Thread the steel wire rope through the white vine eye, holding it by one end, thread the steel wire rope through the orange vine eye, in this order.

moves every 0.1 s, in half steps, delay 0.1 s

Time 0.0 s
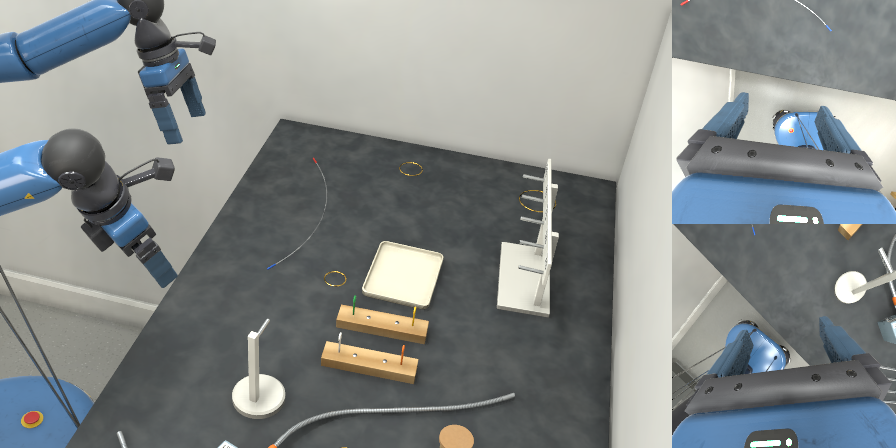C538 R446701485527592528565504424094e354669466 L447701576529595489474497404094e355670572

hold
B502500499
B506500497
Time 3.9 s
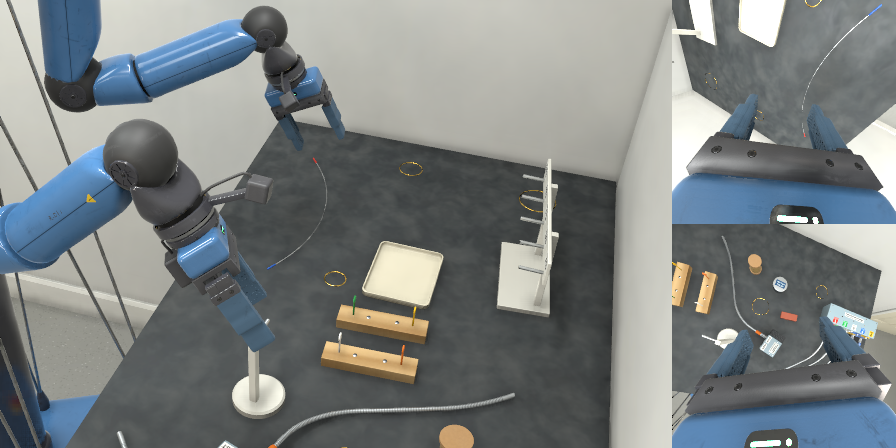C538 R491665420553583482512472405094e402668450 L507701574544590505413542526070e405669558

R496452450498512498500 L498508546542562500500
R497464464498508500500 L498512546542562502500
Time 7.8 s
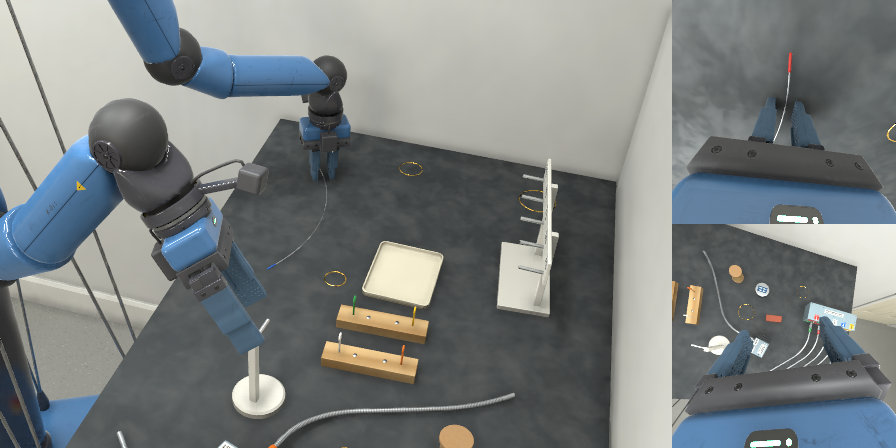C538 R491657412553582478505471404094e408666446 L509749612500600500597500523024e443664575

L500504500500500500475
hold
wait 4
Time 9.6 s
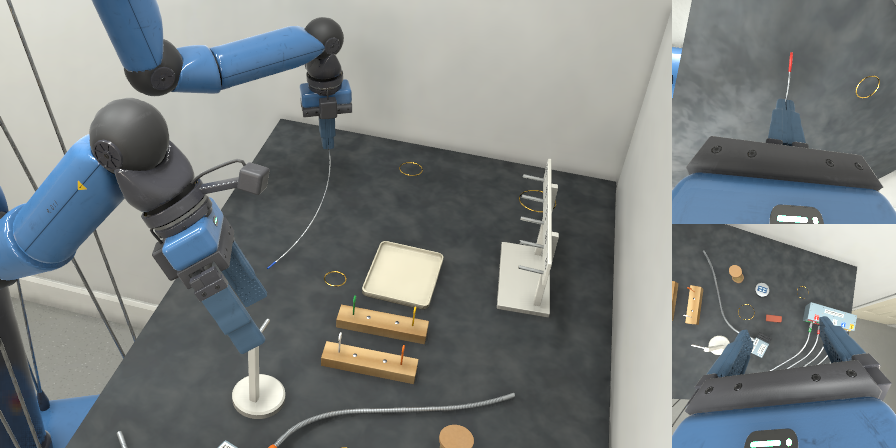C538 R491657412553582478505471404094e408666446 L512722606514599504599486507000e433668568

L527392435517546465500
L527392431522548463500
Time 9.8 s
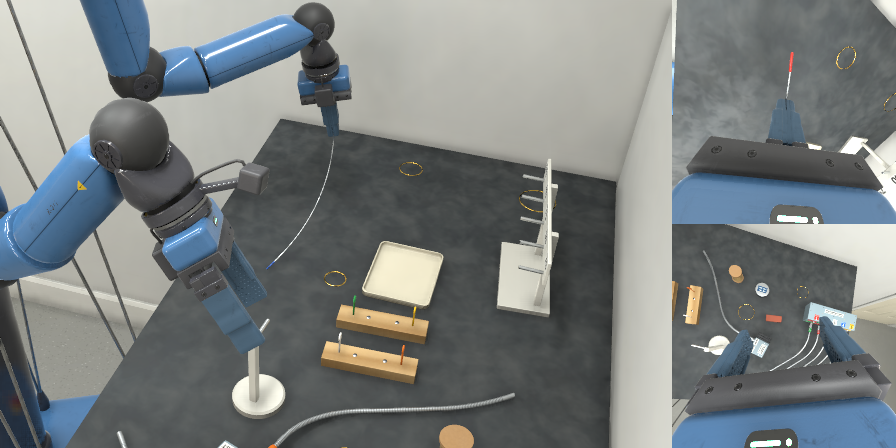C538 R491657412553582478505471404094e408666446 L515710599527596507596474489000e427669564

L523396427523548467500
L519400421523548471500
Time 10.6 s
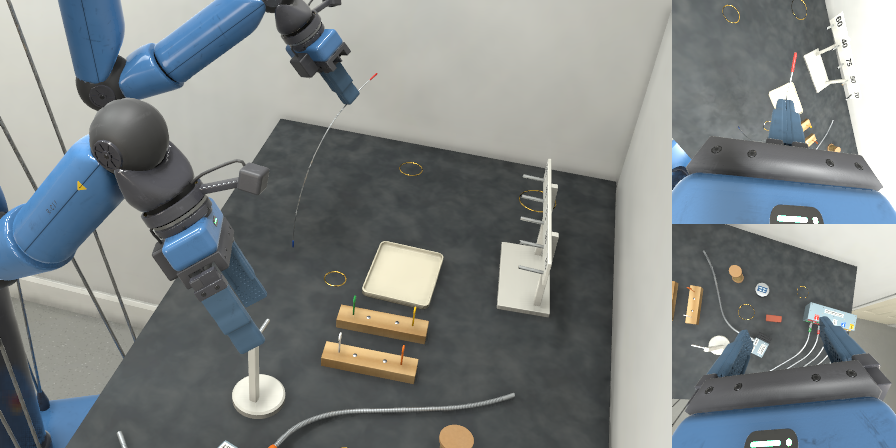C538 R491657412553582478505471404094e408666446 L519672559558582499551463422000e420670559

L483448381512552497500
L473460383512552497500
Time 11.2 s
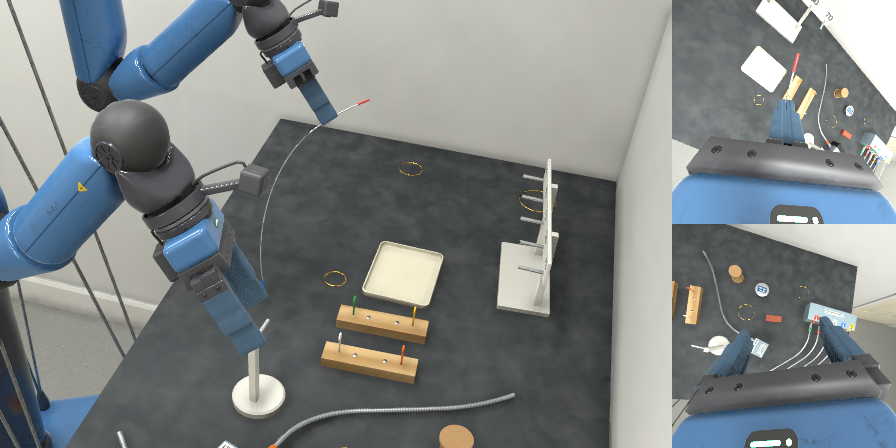C538 R491658411553582478505471404094e408666446 L506671532552584485513475404000e414670560

L455580468504516504500
L470576455504520500500
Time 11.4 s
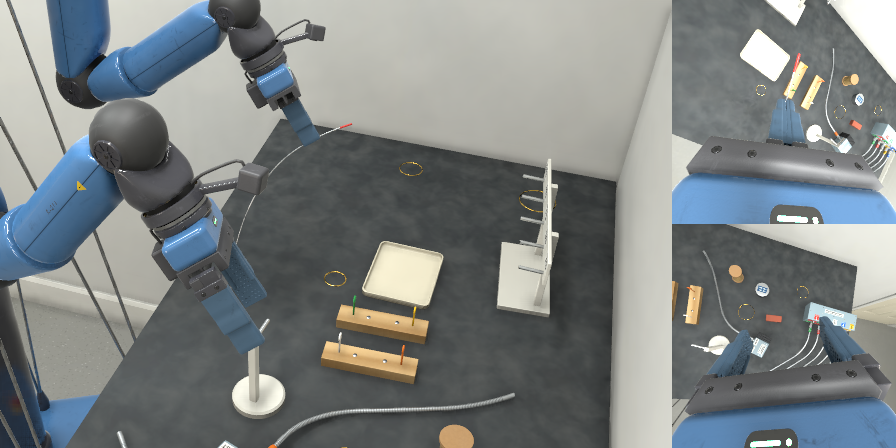C538 R491657412553582478505471404094e408666446 L501680529550585483508476403000e406669563

L480568443502522496500
L485564435500522492500
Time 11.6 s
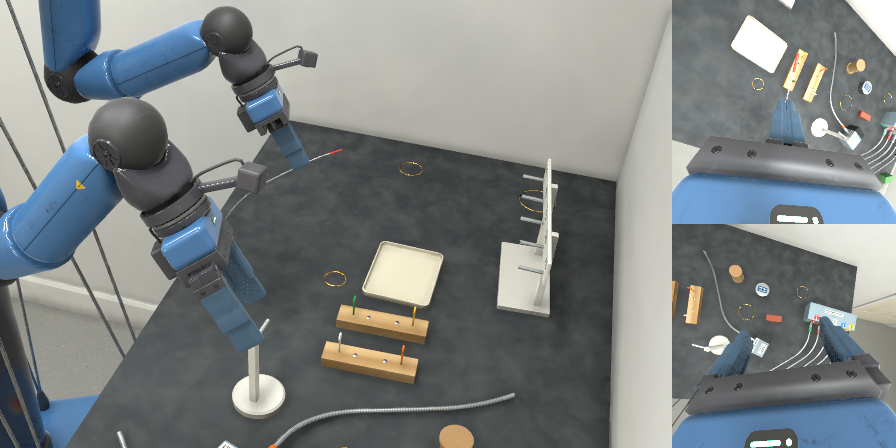C538 R491657412553582478505471404094e408666446 L499688523550585480500477403000e403668566

L489560431500524490500
L489558431502524490500
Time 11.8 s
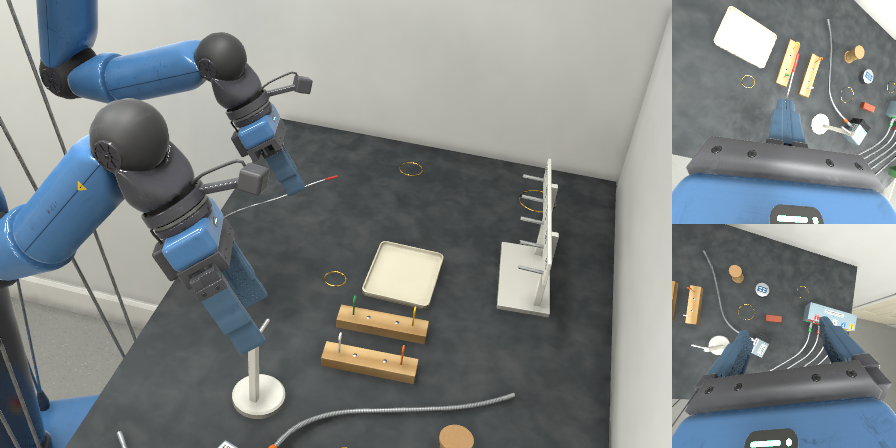C538 R491657412553582478505471404094e408666446 L498693517550583477493478403000e402668567

L491556432502524490500
L491556430500524488500
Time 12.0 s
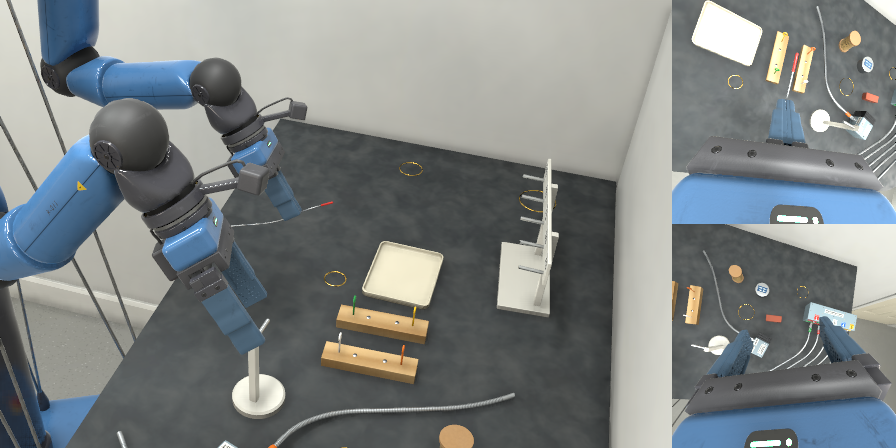C538 R491657412553582478505471404094e408666446 L497701508551582473481480404000e402668569

L493556428500524488500
L491556428502522488500
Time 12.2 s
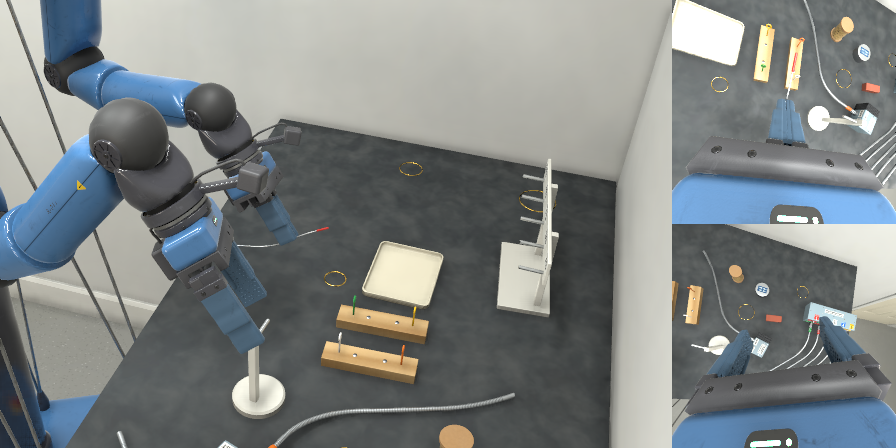C538 R491657412553582478505471404094e408666446 L496708500552579469471482406000e404668569

L493552434502520488500
L494544444500518490500
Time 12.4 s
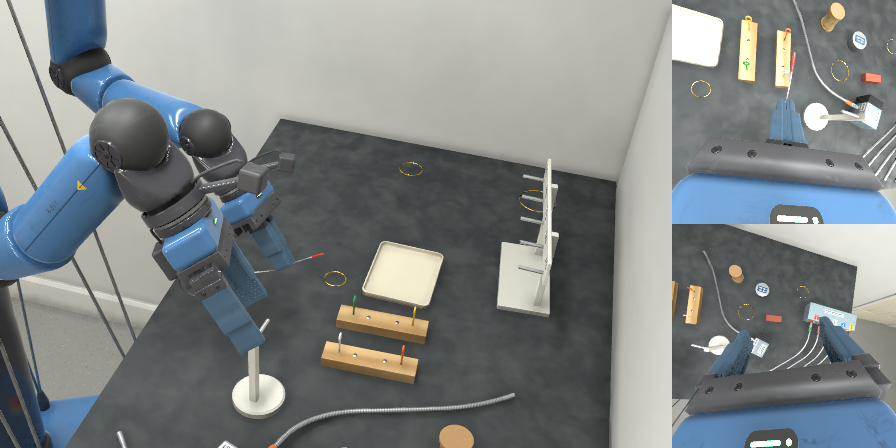C538 R491657412553582478505471404094e408666446 L495714493554577466464485408000e407669569

L496530462500514492500
L499512482
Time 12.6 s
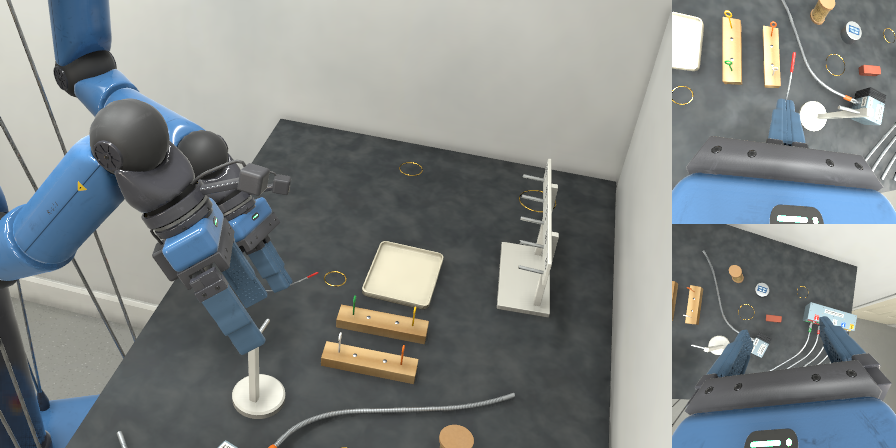C538 R491657411553582478505471404094e408666446 L495717488554576464458487410000e408669568

hold
hold
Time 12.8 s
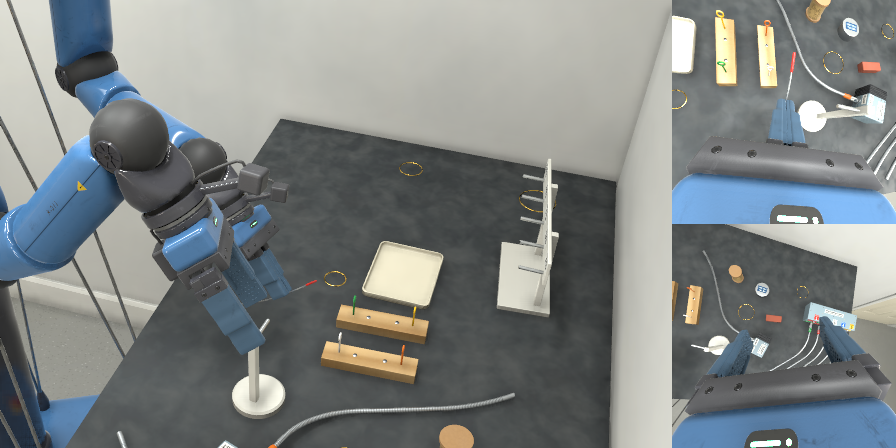C538 R491657412553582478505471404094e408666446 L495718488554576463458487410000e408669568

L500498500
hold
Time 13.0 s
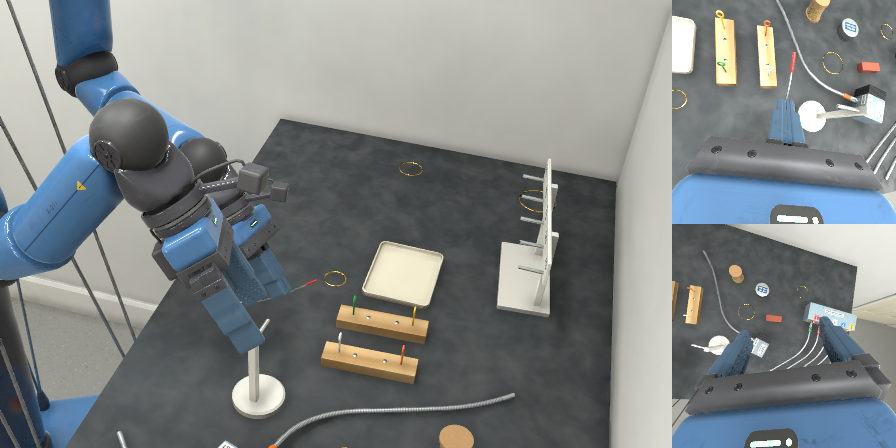C538 R491657412553582478505471404094e408666446 L495718488554576463458487410000e408669568

hold
hold
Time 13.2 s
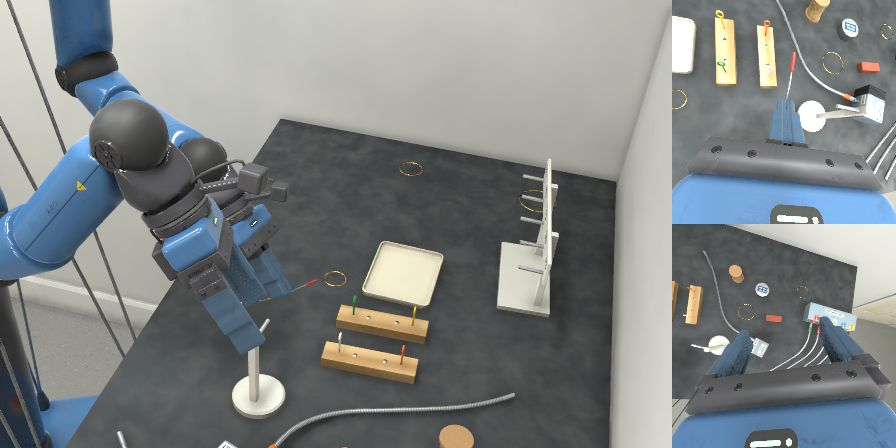C538 R491657412553582478505471404094e408666446 L495718488554576463458487410000e408669568

hold
L502518504504500510500
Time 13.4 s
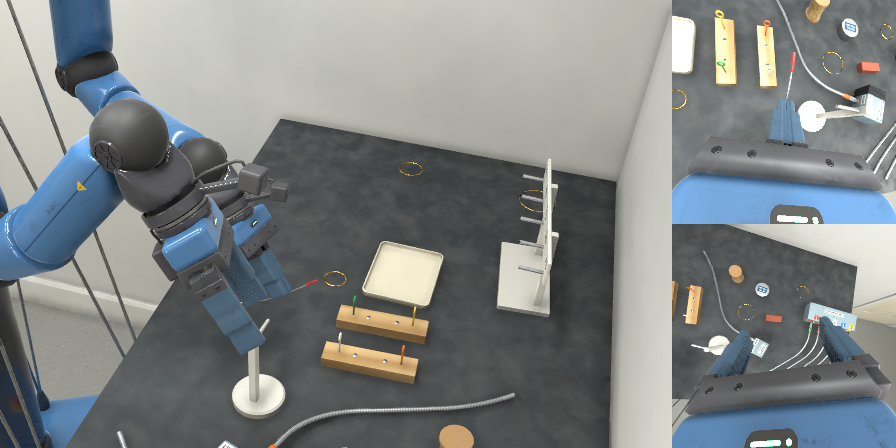C538 R491657412553582478505471404094e408666446 L495718488554576463458486410000e408669568

L504540506507500522500
L504552506511500528500
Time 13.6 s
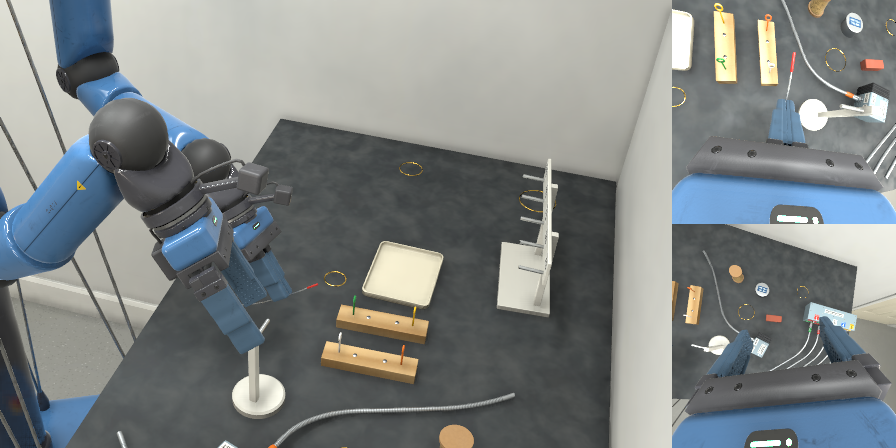C538 R491657412553582478505471404094e408666446 L495722488548581465459485410000e410669565

L506558508511500530500
L506558508511500530500
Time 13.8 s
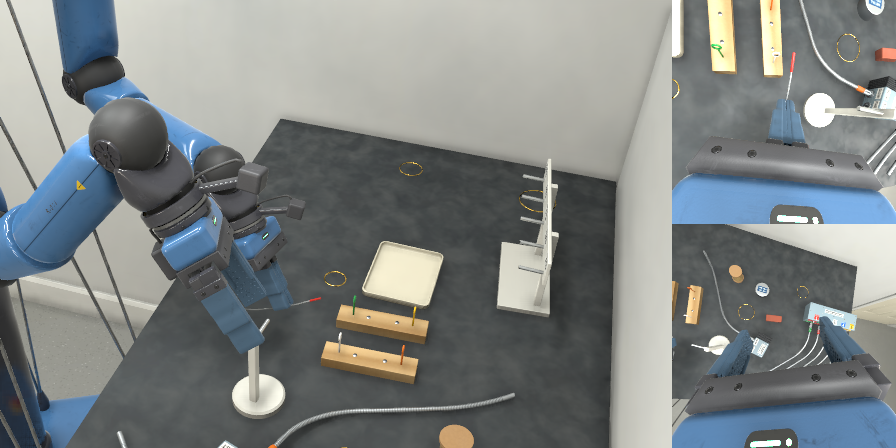C538 R491657412553582478505471404094e408666446 L496728489538587468461484409000e414670561

L506552506511500528500
L508540502507500520500
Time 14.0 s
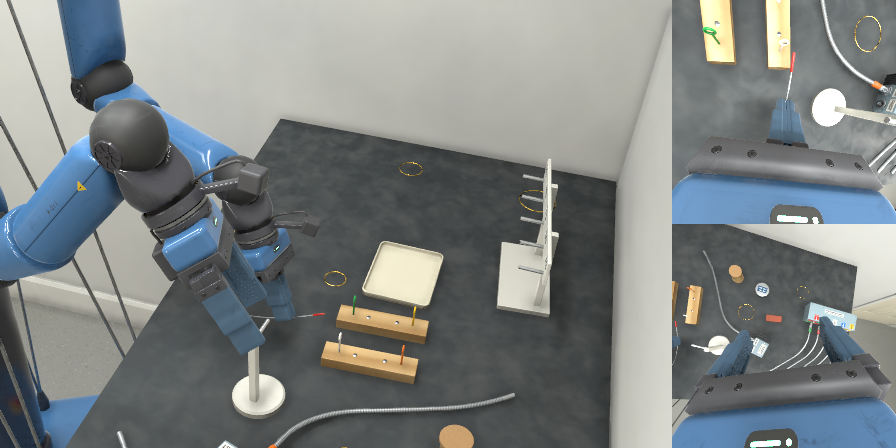C538 R491657412553582478505471404094e408666446 L496735490528592472462483409000e419670557

L512528500504500510500
L514522497502500504500
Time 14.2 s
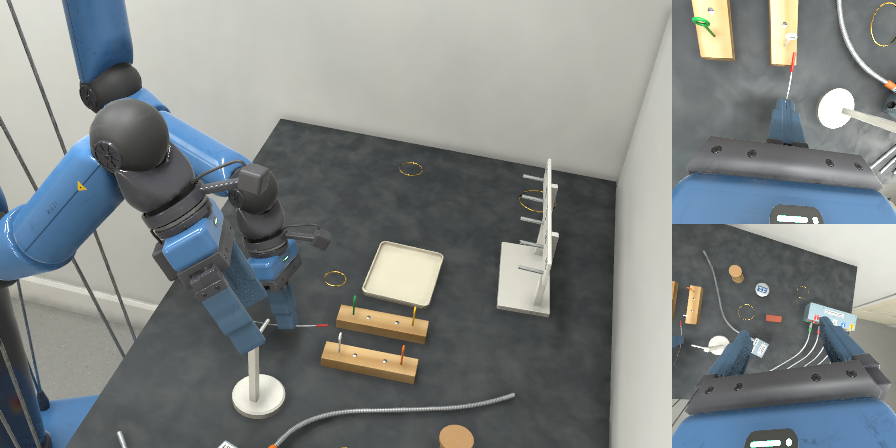C538 R491657412553582478505471404094e408666446 L497737490524593473463483409000e421669556

L514518495
L510510496
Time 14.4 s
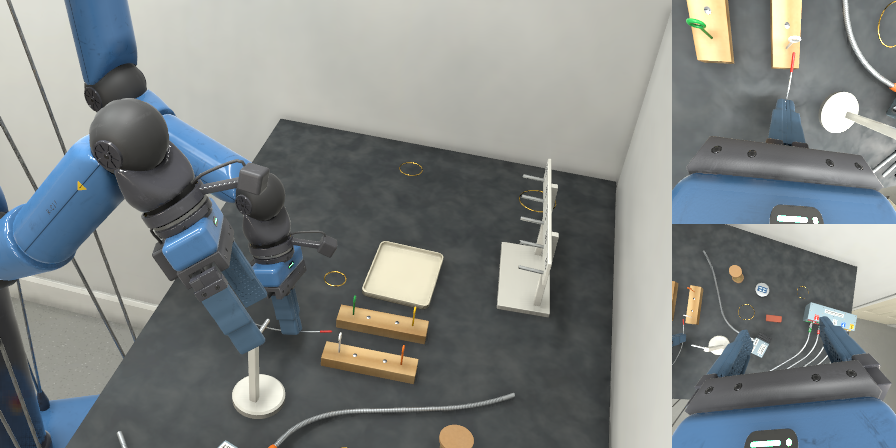C538 R491657412553582478505471404094e408666446 L499740489523594473463483409000e424669553

hold
hold
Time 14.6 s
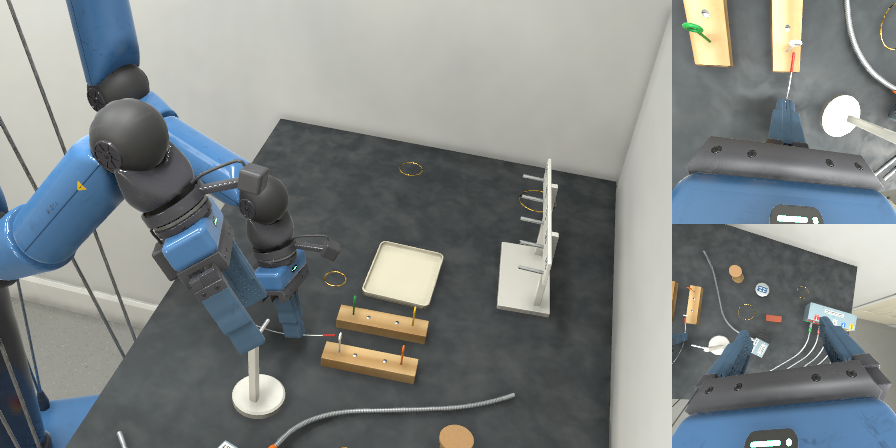C538 R491657412553582478505471404094e408666446 L500741489523594473463483409000e424669553

L500498500
hold
hold
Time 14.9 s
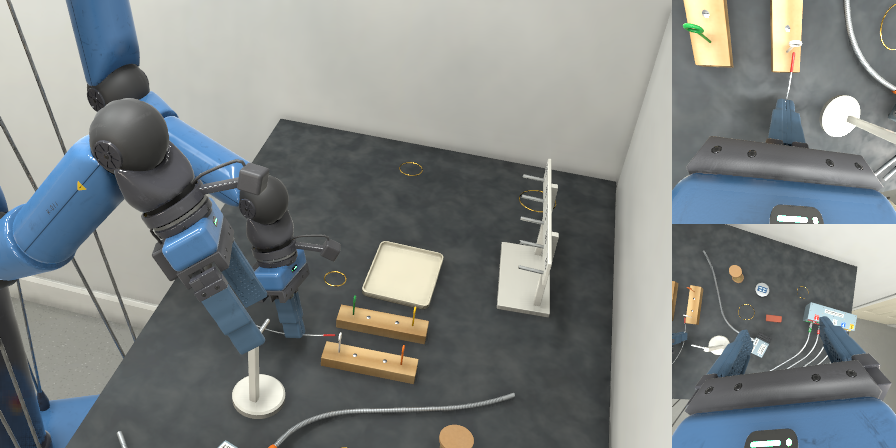C538 R491657412553582478505471404094e408666446 L500741489523593473463483409000e424669553

L504500498502500500500
L510500496
L514498495
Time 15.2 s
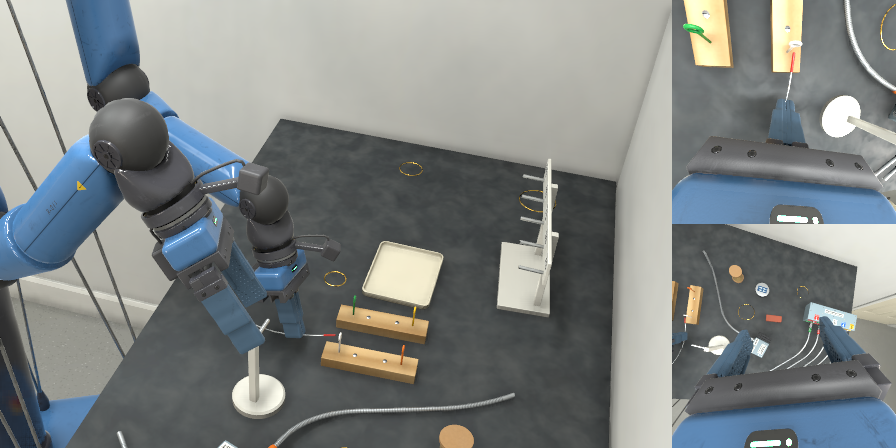C538 R491657412553582478505471404094e408666446 L500741489523594474463484408000e426669552

L516498495502500500500
L518498493504496500500
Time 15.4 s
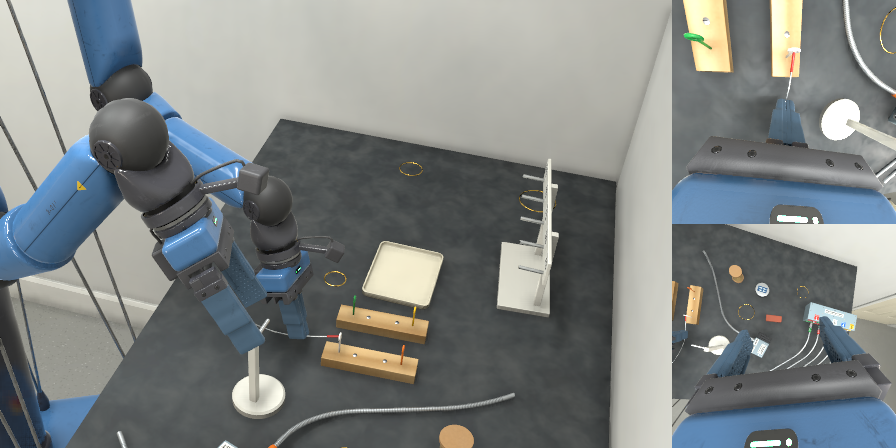C538 R491657412553582478505471404094e408666446 L502740488523594474463484408000e427669551

L524494491508492498500
L530490489514488497500
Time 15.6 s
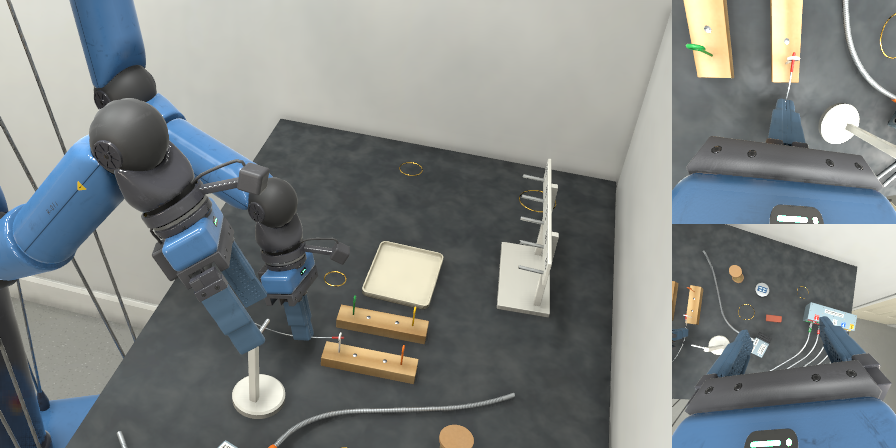C538 R491657412553582478505471404094e408666446 L505740488524594477465486407000e430668549

L535486487516484495500
L533486487514484495500
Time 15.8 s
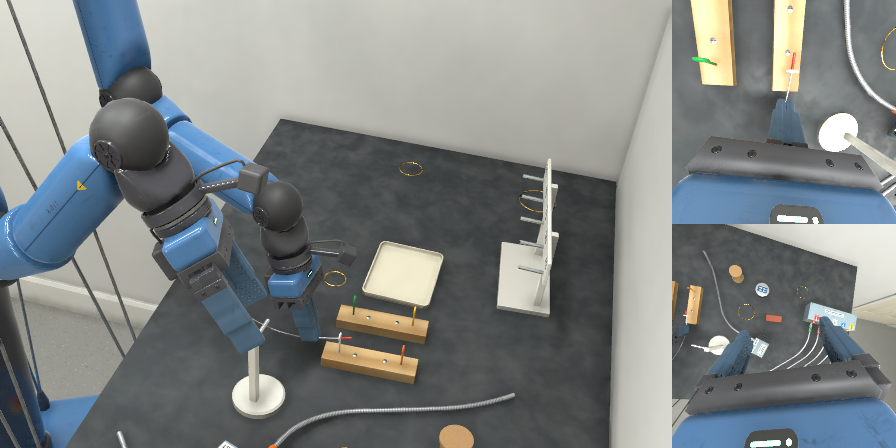C538 R491657412553582478505471404094e408666446 L508739486526595483470492405000e433667545

L528488489514486495500
L518492493
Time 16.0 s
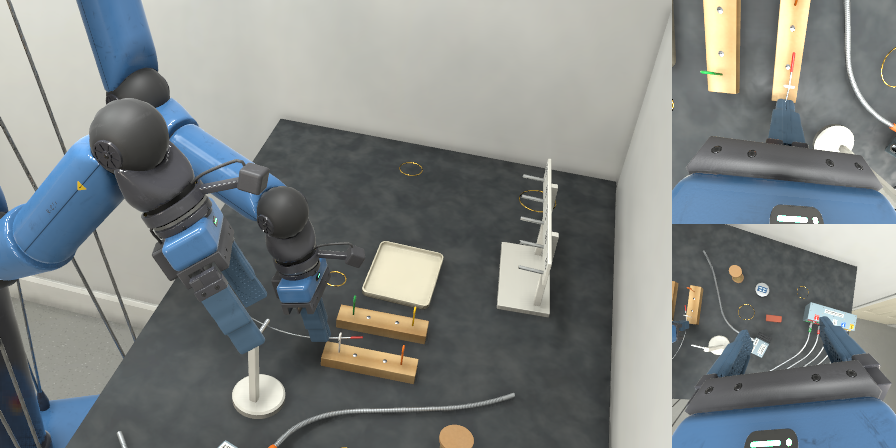C538 R491657412553582478505471404094e408666446 L512738485529595490475497403000e437665541

hold
hold
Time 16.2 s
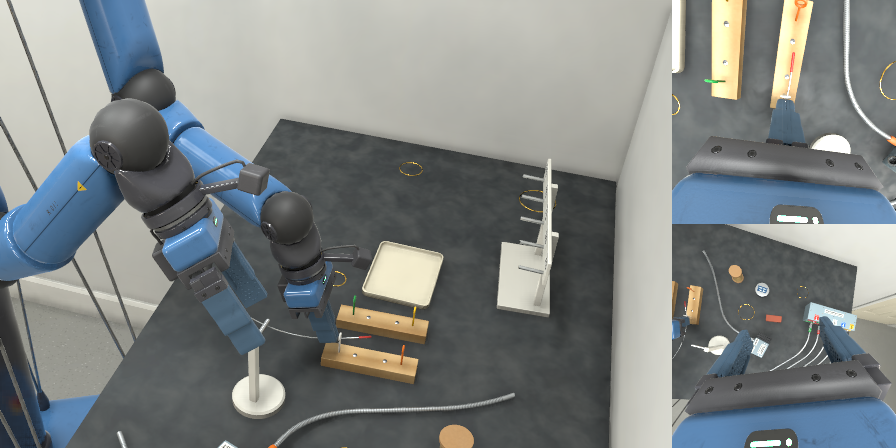C538 R491658411553582478505471404094e408666446 L513737484530595493477500403000e437665541

hold
hold
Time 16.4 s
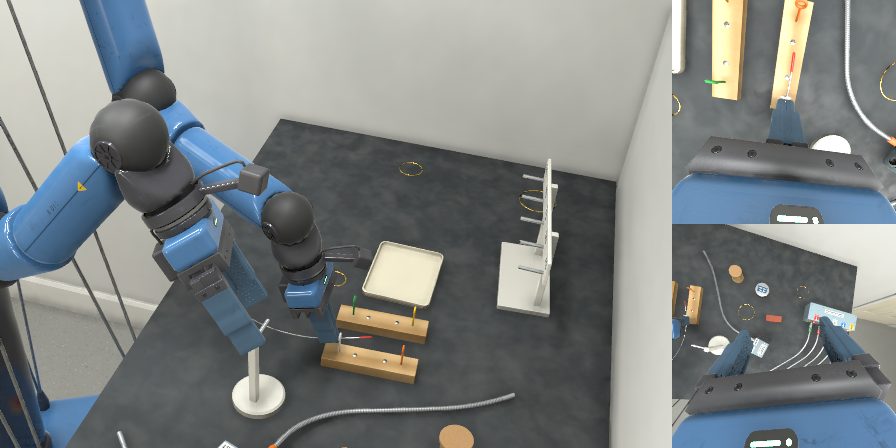C538 R491657412553582478505471404094e408666446 L513737485530595493477500403000e437665541

hold
L500500500500500500530
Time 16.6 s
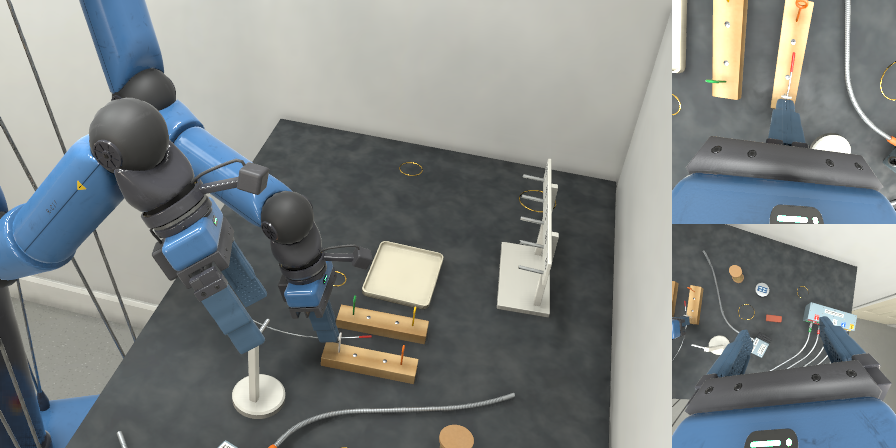C538 R491657412553582478505471404094e408666446 L513737485530595493477500403000e437665541

hold
hold
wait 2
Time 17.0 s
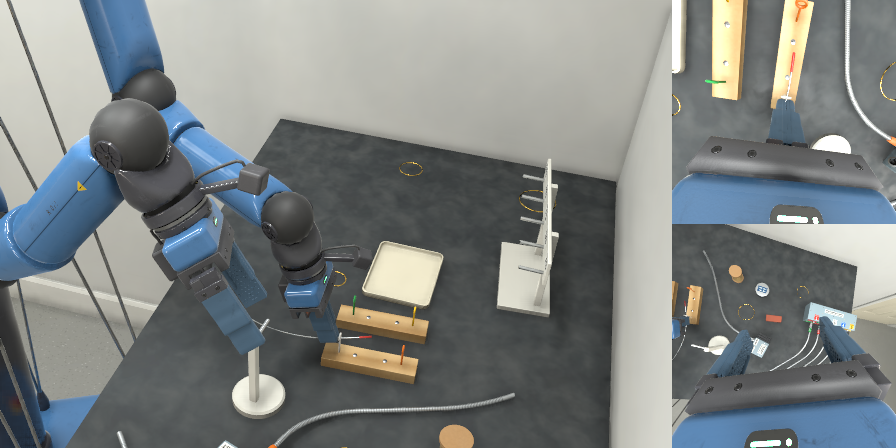C538 R491657412553582478505471404094e408666446 L513737485530595493477500403000e437665541

hold
hold
hold
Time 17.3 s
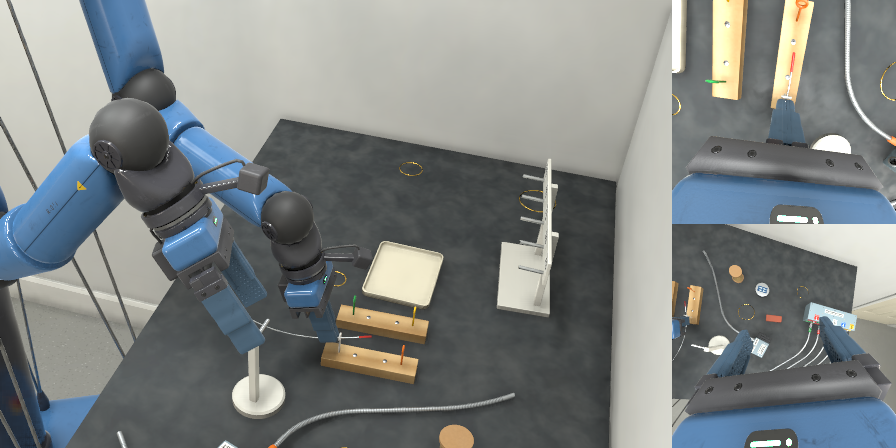C538 R491657412553582478505471404094e408666446 L513737485530595493477500403006e437665541

hold
hold
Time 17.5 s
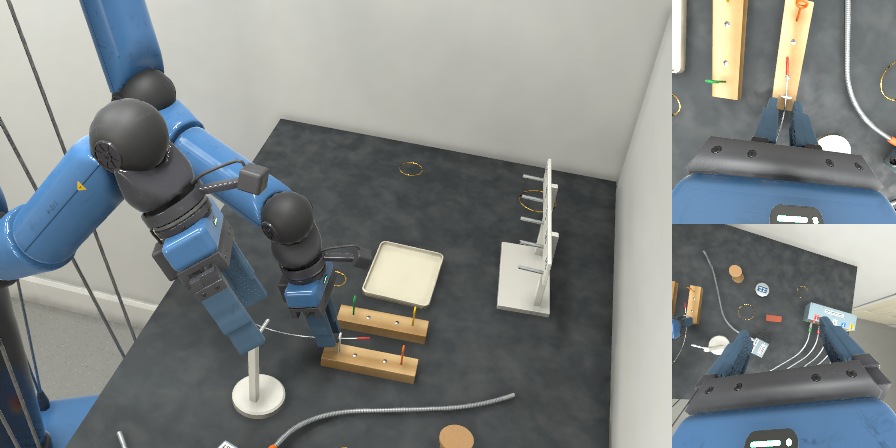C538 R491657412553582478505471404094e408666446 L513737485530595493477500403030e437665541

L502498500500500498514
L518496495498498492500
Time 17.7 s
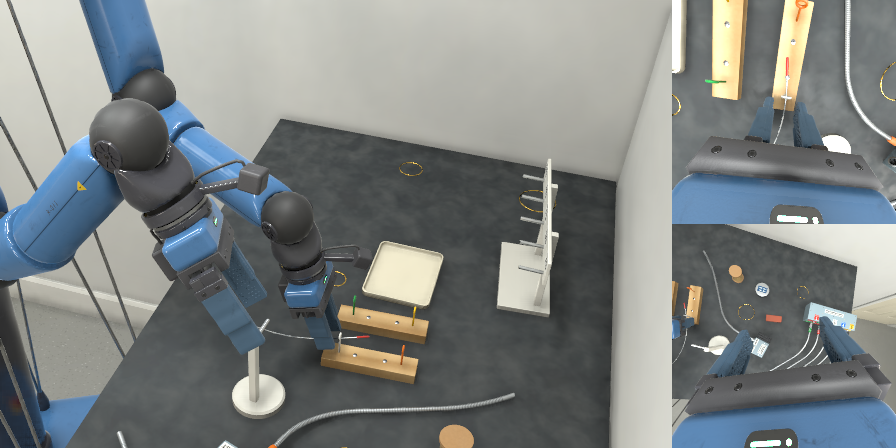C538 R491657412553582478505471404094e408666446 L513737485530595493477500403037e437665541

L536492492497498488500
L544490490497498486500
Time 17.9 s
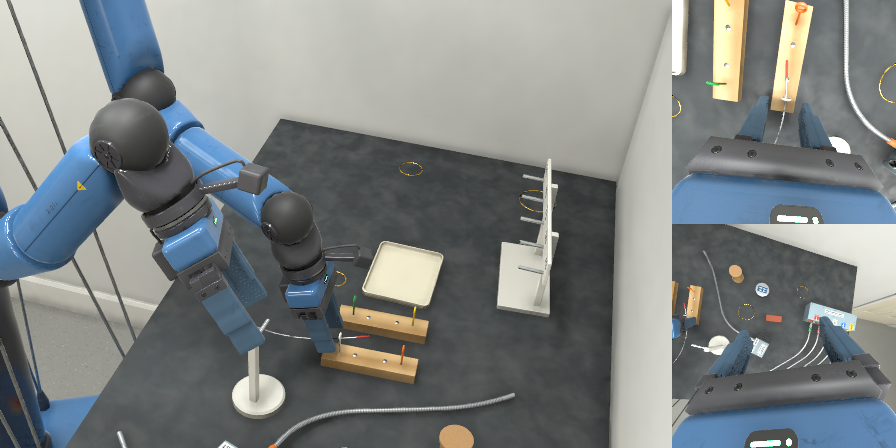C538 R491657412553582478505471404094e408666446 L516737484534594493478500402044e438665540

L542492492497496486500
L526494495498498490500
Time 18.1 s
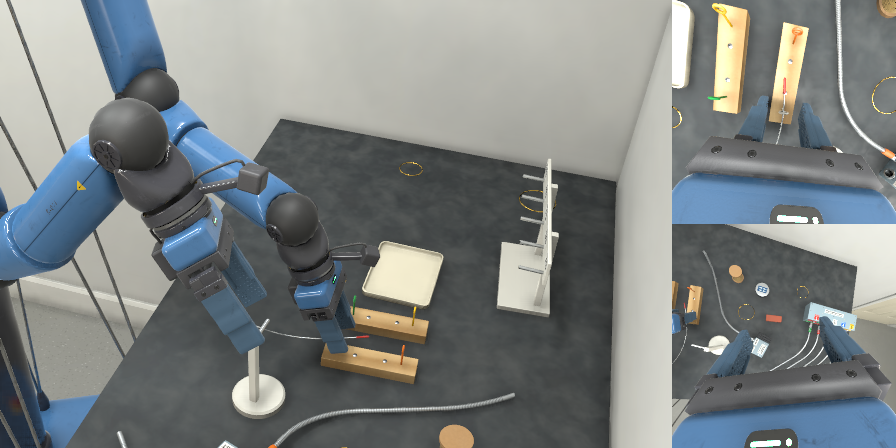C538 R491657412553582478505471404094e408666446 L521736483539592492479500402044e440664539

hold
L500498500
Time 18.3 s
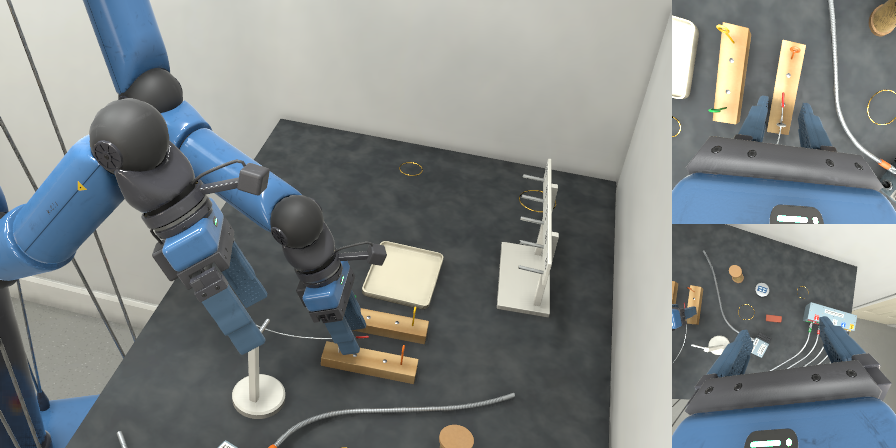C538 R491657412553582478505471404094e408666446 L523735483541591492479500402044e440664538

hold
hold
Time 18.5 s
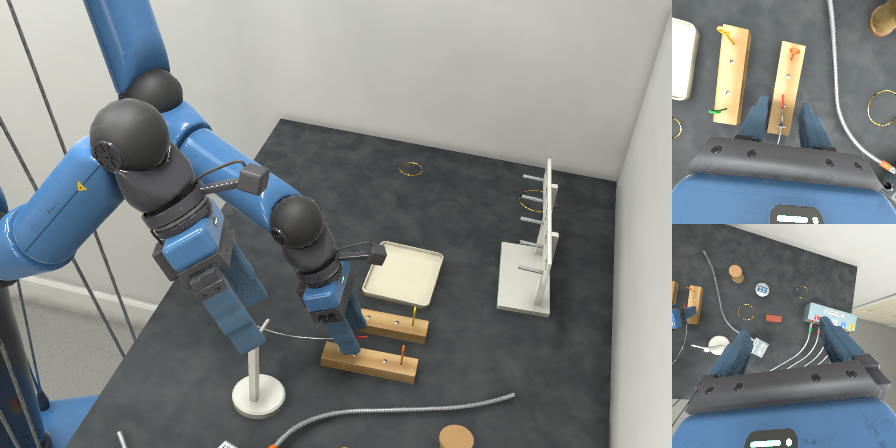C538 R491657412553582478505471404094e408666446 L523735483541591492479501402044e440664538

hold
L500498498496500490490
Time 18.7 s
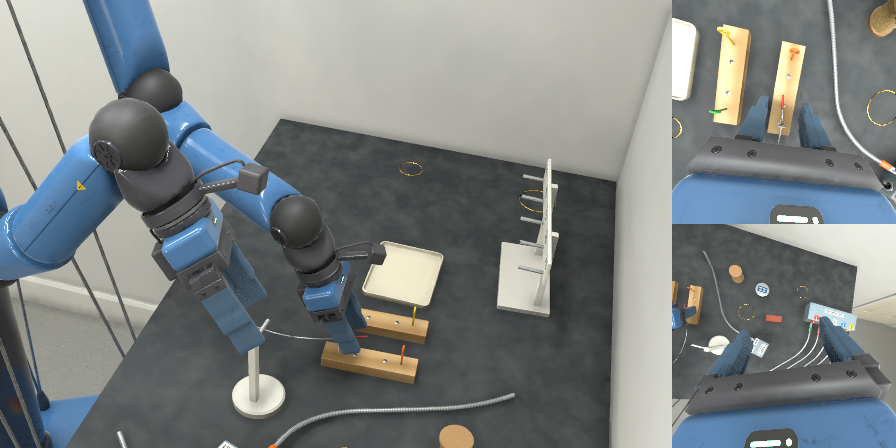C538 R491657412553582478505471404094e408666446 L523735483541591492479501402044e440664538

L500498498493500478500
L500500500493500474500
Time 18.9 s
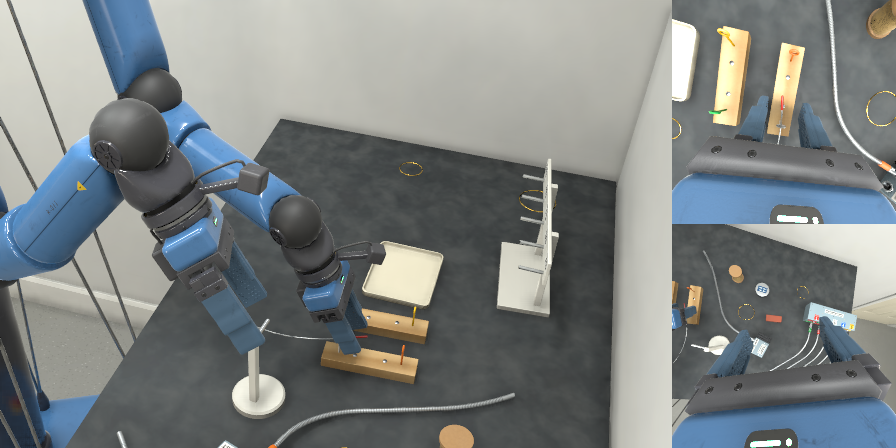C538 R491658411553582478505471404094e408666446 L523735482546588490479500402044e437665540

L500498500493500474500
L500496500493500474500
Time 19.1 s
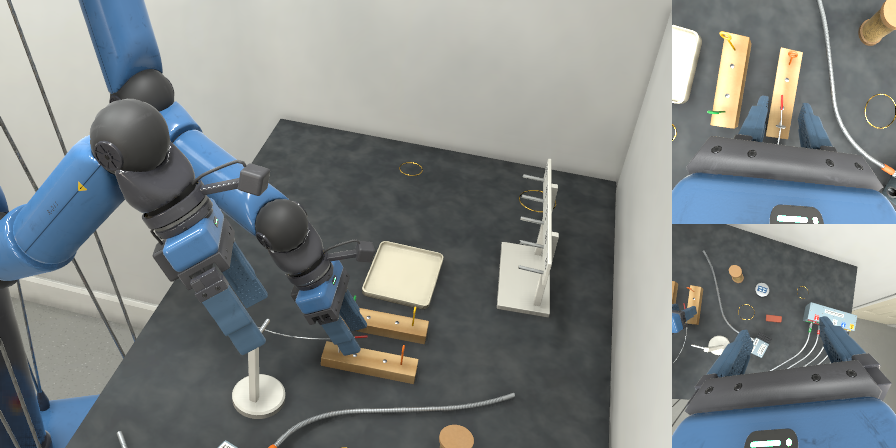C538 R491657412553582478505471404094e408666446 L524735482555583488479500402037e434666542

L500496500495500476500
L500498500497500486500
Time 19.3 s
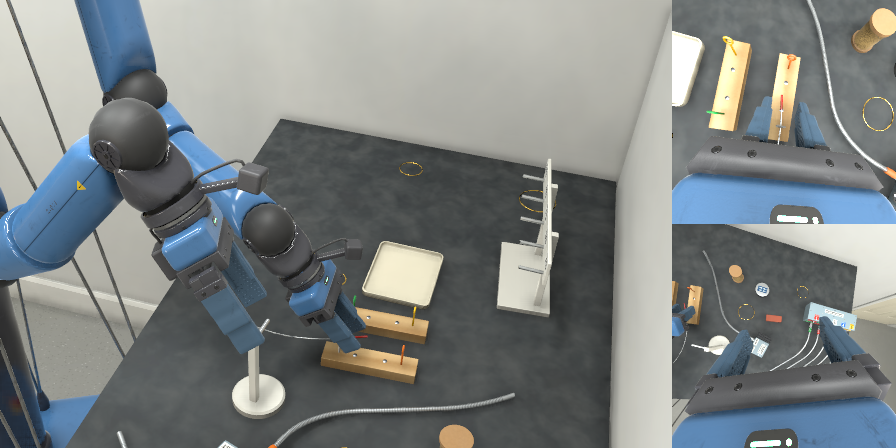C538 R491657412553582478505471404094e408666446 L523735482562577487479500402034e432667544

hold
hold
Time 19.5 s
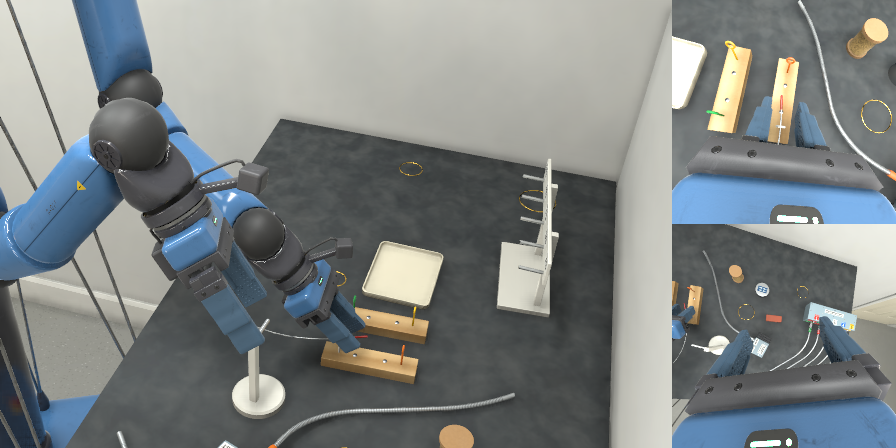C538 R491657412553582478505471404094e408666446 L523734482565574486479500402034e431667545

L500498500498502490500
L500496500497502482466
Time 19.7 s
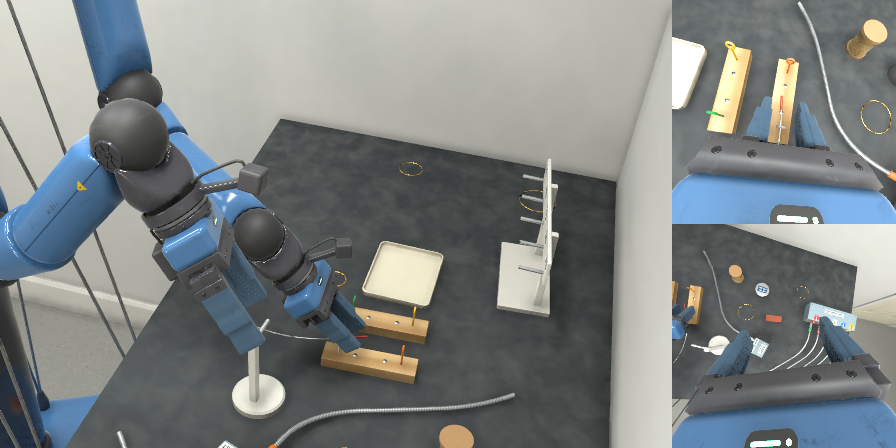C538 R491657412553582478505471404094e408666446 L524734482566573486479500402034e430667545

hold
L500498500498500496500
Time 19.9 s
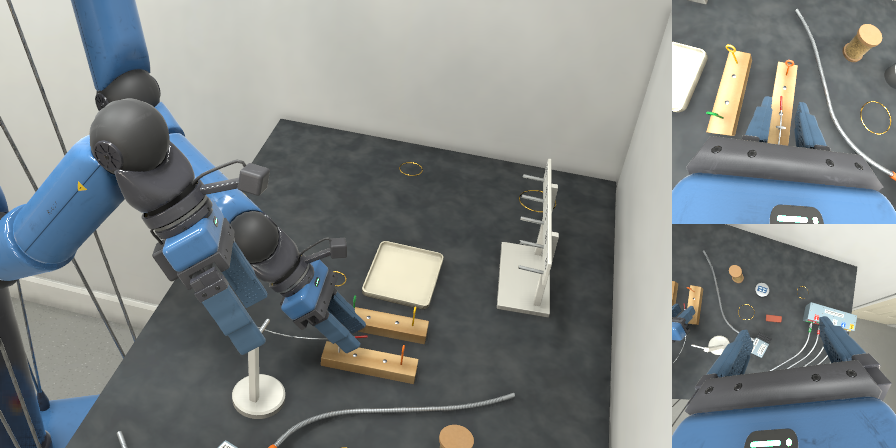C538 R491657412553582478505471404094e408666446 L524734482571569484478500402034e429668546

hold
hold
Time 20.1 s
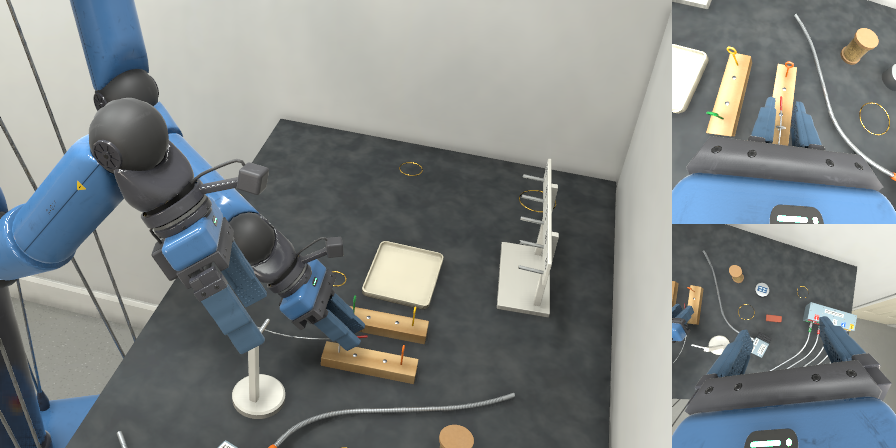C538 R491657412553582478505471404094e408666446 L524734482571568484478500402011e429668546

hold
L502500500
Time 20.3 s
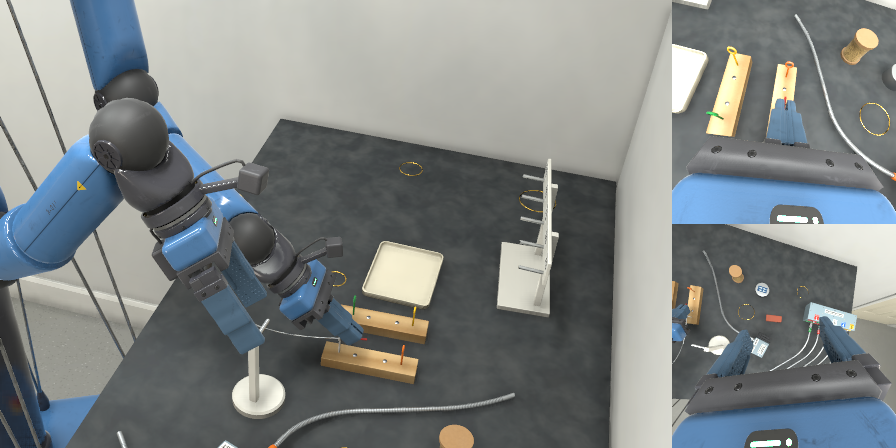C538 R491657412553582478505471404094e408666446 L524734482571568484478500402002e429668546

L514500497502500506500
L528502493503500512500
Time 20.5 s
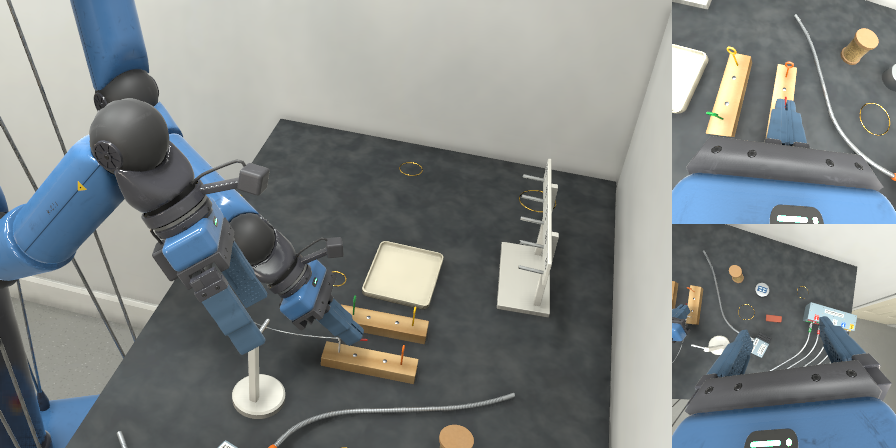C538 R491657412553582478505471404094e408666446 L524734482571569484478500402000e430667545

L538502492503500514500
L540504490505502516500
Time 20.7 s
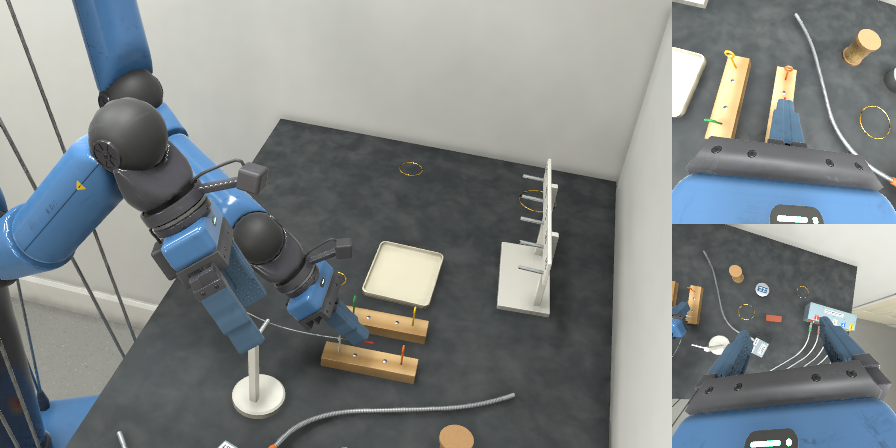C538 R491657412553582478505471404094e408666446 L528734481567572485479500402000e435666542

L538502490505500516500
L532500491503500514500
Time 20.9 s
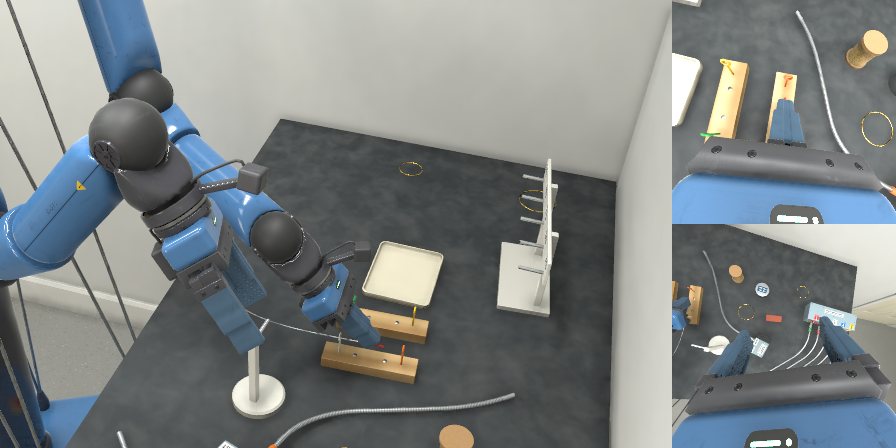C538 R491657412553582478505471404094e408666446 L532735480563577486478500402000e440664538

L518500497502500508500
hold
